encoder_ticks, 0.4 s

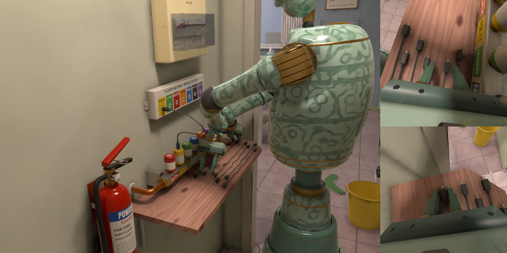R joints 44 35 -75 88 78 -131 12, 406 -314 23, -1 -59 -81, -100 1 1, 24. L joints 70 -7 -120 61 109 -112 26, 398 77 22, 0 59 -81, 100 0 0, 42. Torso joints 428. Base. Camera -127 1197 615, 45 -84 -31, -89 -46 -4
2553,2442,1195,3045,2931,559,2181,24,2848,1968,680,2744,3293,774,2346,42,428,0,0,2048

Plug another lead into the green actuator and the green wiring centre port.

2551,2439,1194,3035,2917,575,2170,24,2841,1967,679,2736,3284,780,2341,42,428,0,0,2048
